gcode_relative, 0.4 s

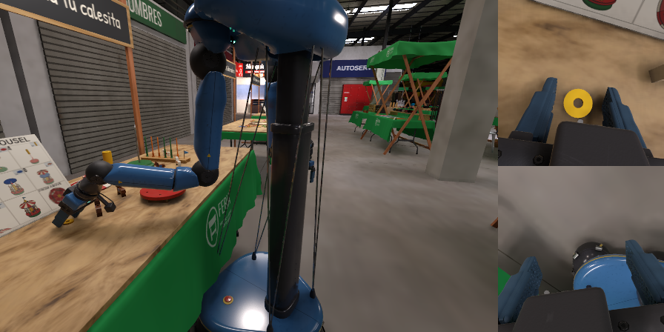R 42 -563 676, 0 0 -100, -98 18 0, 94. L 408 576 783, 59 34 -73, 50 -86 0, 52. Base. Camera -483 771 1168, 56 -78 -28, -81 -59 1

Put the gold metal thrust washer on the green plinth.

T2 G91 G1 X0.0 Y0.0 Z0.0 A0.0 B0.0 C0.0 S23.9
